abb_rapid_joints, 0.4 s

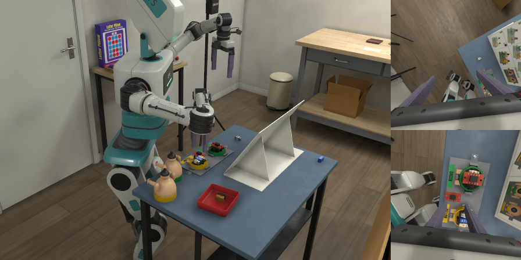R joints 87 25 -97 126 83 -85 41, 299 -57 65, 0 0 -100, 87 -49 0, 54. L joints 122 62 -88 112 -63 112 -85, 359 289 317, 0 0 -100, 64 -77 0, 128. Torso joints 365. Base. Camera 485 -1594 979, -12 87 -47, 99 14 2
T_ROB_R: MoveAbsJ [86.8,25.0,-96.6,126.0,82.9,-85.2,40.8], vmax, fine, tool0;
T_ROB_R: g_MoveTo 53.5;
T_ROB_L: MoveAbsJ [122.4,62.0,-88.4,111.8,-63.3,111.5,-84.9], vmax, fine, tool0;
T_ROB_L: g_MoveTo 128.0;
Set_torso [364.6];
Set_base [0.0,0.0,0.0];

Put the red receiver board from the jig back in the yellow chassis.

T_ROB_R: MoveAbsJ [84.2,20.4,-98.5,122.7,79.6,-84.0,42.7], vmax, fine, tool0;
T_ROB_R: g_MoveTo 64.3;
